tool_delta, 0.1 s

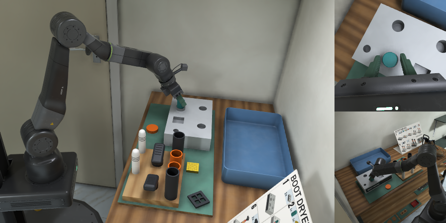R 96 750 1229, 47 86 20, 40 0 -92, 45. Base. Camera 1673, 3 55 83, 100 -5 0

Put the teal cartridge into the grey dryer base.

R507499490 B500500500
